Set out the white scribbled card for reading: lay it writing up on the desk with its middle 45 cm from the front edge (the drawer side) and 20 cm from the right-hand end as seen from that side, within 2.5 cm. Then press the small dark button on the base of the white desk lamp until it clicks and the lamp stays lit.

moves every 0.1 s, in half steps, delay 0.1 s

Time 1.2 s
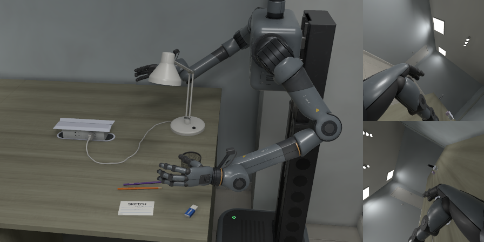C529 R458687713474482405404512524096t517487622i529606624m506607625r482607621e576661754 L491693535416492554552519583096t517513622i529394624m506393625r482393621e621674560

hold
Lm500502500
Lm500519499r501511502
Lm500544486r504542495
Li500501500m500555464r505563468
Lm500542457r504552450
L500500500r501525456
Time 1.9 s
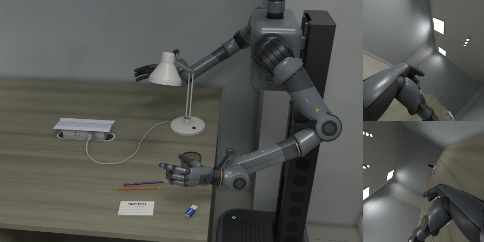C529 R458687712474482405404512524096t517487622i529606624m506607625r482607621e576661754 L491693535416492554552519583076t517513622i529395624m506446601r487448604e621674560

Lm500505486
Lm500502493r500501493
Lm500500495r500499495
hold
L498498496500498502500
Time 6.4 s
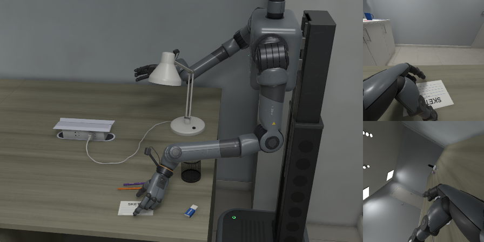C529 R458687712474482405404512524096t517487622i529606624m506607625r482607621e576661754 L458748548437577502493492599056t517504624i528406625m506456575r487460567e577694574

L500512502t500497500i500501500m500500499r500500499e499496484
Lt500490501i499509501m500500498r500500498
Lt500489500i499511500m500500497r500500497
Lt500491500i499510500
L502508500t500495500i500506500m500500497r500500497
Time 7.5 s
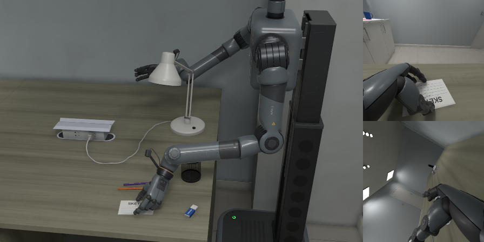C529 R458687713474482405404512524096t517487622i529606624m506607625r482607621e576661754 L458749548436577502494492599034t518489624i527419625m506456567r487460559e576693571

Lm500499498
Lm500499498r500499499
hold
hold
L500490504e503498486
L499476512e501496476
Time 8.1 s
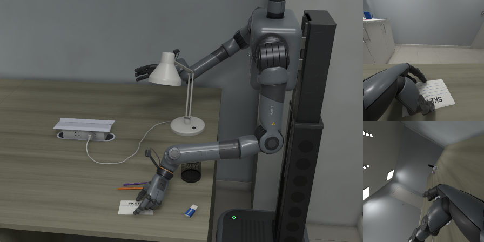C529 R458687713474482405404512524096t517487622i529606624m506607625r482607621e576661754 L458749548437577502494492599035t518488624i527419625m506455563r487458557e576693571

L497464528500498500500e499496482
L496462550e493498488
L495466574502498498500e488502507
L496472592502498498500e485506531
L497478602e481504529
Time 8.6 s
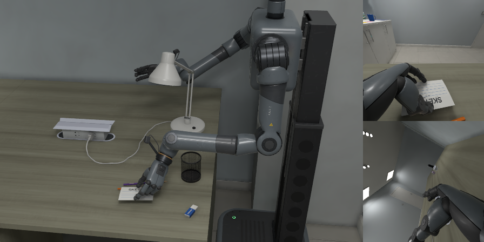C529 R458687712474482405404512524096t517487622i529606624m506607625r482607621e576661754 L458740561437578502492491599034t516488624i527419625m506455563r487458557e575693568

L501484604500498500500e477502519
L509492603500500500500e483504527
L515496601e490504534
L521498601500504500500e487502517
L529502599500506500500e491500514
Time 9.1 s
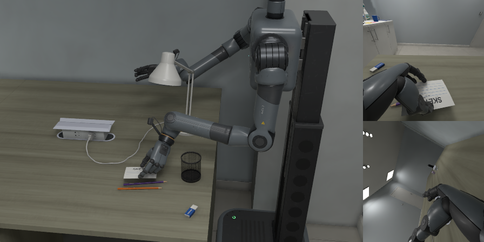C529 R458687712474482405404512524096t517487622i529606624m506607625r482607621e576661754 L460737589437578502492491599034t516488624i527419625m506455563r487458557e571694576

L540506594500508498500e505502522
L546508590502508498500e515502523
L556512583502510500500e512500501
L565516573500512500500e516500491
L567522561498514500500e526500495
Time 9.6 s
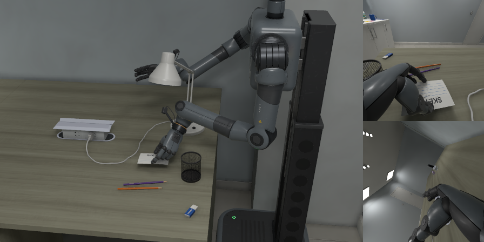C529 R458687713474482405404512524096t517487622i529606624m506607625r482607621e576661754 L473739614438578507500491600034t516488624i527419625m506455563r487458557e572694580

L562528547500514500500
L549532530500512500500
L533534518500510500500
L518528509500506500500
L506518502
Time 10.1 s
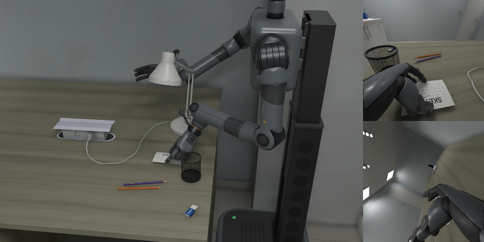C529 R458687713474482405404512524096t517487622i529606624m506607625r482607621e576661754 L486747624439578513511492599034t516488624i527419625m506455563r487458557e579694579

L502510500
hold
hold
hold
L498498498r500499500
Lt501498501i500502501m500501503r500500502
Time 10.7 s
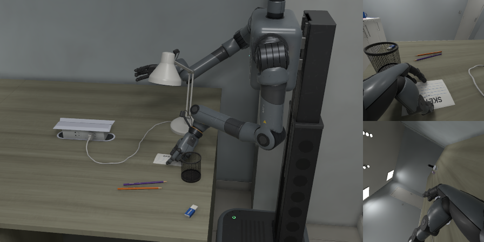C529 R458687713474482405404512524096t517487622i529606624m506607625r482607621e576661754 L486749624439578513511491599034t517488624i527419625m506455563r487458557e579694579

L500496500t500513500i501487501m500502507r500502506
L500492502t501523499i502480500m500499508r500501507
L502480504500502504500t500523497i502478497m500500509
L502470510500502508500i501487497r500501505
L509468530499504514500
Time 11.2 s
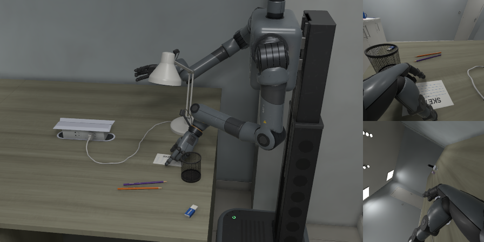C529 R458687713474482405404512524096t517487622i529606624m506607625r482607621e576661754 L486747624438577514512492599063t517507623i528400625m506455572r487459563e580694578

L515468557499508522500e498500510
L524476579497512526500t500501500
R500500500 L532488596499516526500
L539496602501520520500
L542498596501524514500
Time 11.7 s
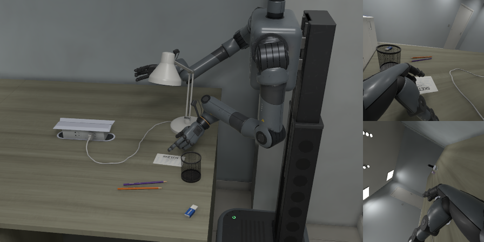C529 R458687712474482405404512524096t517487622i529606624m506607625r482607621e576661754 L491740641426564519522496598070t517513622i529396624m506456575r487460567e580694583

L544496582502526508500e495500512
L541496566502526502500
L532502546500520498500
L523504531500512496500
L511502517500506498500
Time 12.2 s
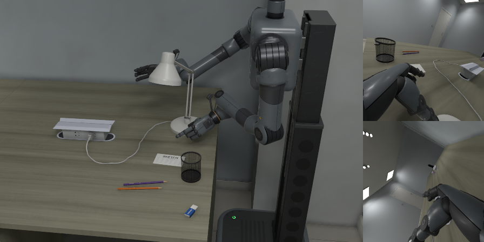C529 R458687712474482405404512524096t517487622i529606624m506607625r482607621e576661754 L502739662428560535542497591070t517513622i529396624m506456575r487460567e580694587

L504502504
hold
hold
hold
hold
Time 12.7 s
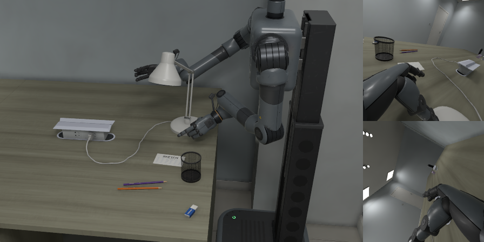C529 R458687712474482405404512524096t517487622i529606624m506607625r482607621e576661754 L503740664429560537544497590070t517513622i529396624m506456575r487460567e580694587

hold
hold
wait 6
L509502512
L517504525
L517512525e491500518
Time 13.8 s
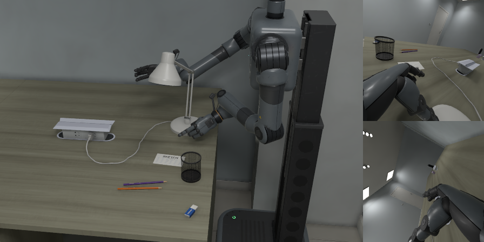C529 R457687712474482405404512524096t517487622i529606624m506607625r482607621e576661754 L505740666429560537544497590070t517513622i529396624m506456575r487460567e580694588

L511518519e483500511
L504520508e482500505
L502518502e482500501
L502516500
L500512500
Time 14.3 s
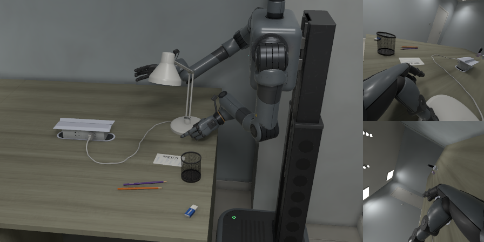C529 R457687712474482405404512524096t517487622i529606624m506607625r482607621e576661754 L507745669429560537544497590070t517513622i529396624m506456575r487460567e577694591

L500508500
hold
Lt498500500
Lt497500500
L498500500
L498490498
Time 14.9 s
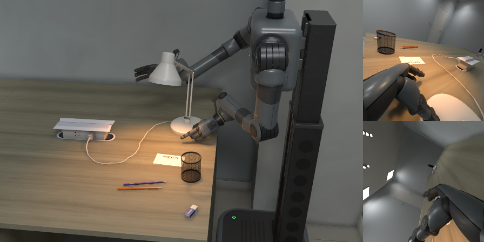C529 R458687712474482405404512524096t517487622i529606624m506607625r482607621e576661754 L507746669429560538544496589070t519513622i529396624m506456575r487460567e576694591

L496478496t497500500
L495462484
L491448468t501500500
L488446451t501500500e503502446
L485452441e501500440
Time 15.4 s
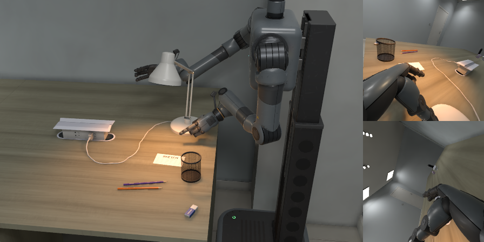C529 R458687713474482405404512524096t517487622i529606624m506607625r482607621e576661754 L505736664430560537544497589070t516513622i529396624m506456575r487460567e578694586

L483460437e503496440
L483470441
L486478451
L492488466
L495494482
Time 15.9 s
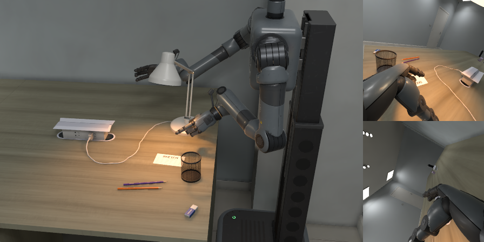C529 R458687712474482405404512524096t517487622i529606624m506607625r482607621e576661754 L501727649430560537545497589070t517513622i529396624m506456575r487460567e579693571

L498498494
hold
hold
hold
hold
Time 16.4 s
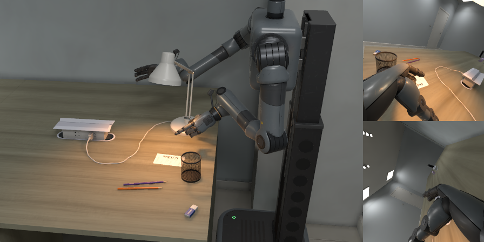C529 R458687712474482405404512524096t517487622i529606624m506607625r482607621e576661754 L501727648429560537544497590070t517513622i529396624m506456575r487460567e579693569

hold
hold
hold
hold
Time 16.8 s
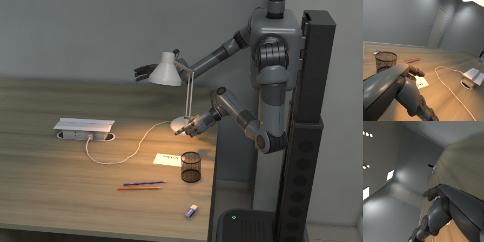C529 R458687712474482405404512524096t517487622i529606624m506607625r482607621e576661754 L501727648429560537544497590070t517513622i529396624m506456575r487460567e579693569

hold
hold
hold
hold
hold
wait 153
done
